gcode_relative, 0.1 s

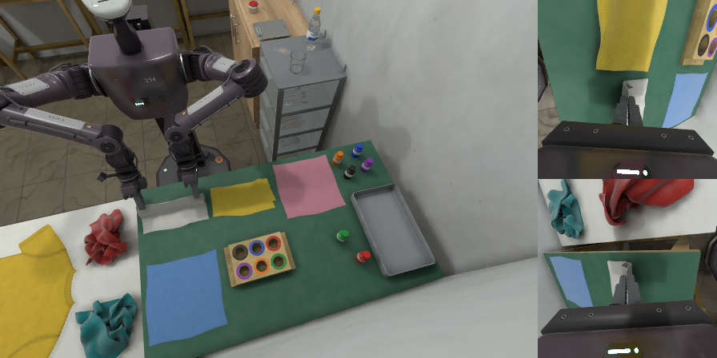R 489 -105 55, 51 0 -86, -86 0 -51, 2. L 488 99 54, 51 0 -86, 86 0 51, 2. Base. Camera 956 238 996, -44 14 -89, 24 97 3

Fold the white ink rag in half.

T1 G91 G1 X-5.6 Y0.0 Z-3.8 A0.1 B-1.3 C0.0 S0.5
T2 G91 G1 X-5.2 Y0.1 Z-4.1 A0.0 B-1.3 C0.0 S0.0
